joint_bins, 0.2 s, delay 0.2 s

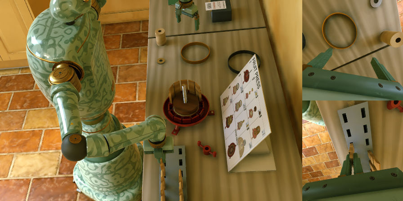R joints 99 77 -109 111 -121 90 -84, 399 -406 141, 0 0 -100, 100 4 0, 7. L joints 108 60 -121 86 -106 84 -130, 495 421 152, 0 0 -100, -79 62 0, 110. Torso joints 368. Base. Camera 602 -1290 1489, -15 66 -74, 99 7 -13

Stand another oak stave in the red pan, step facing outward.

135 106 129 122 135 135 197 0 128 128 128 128 128 127 128 255 129 128 128 128
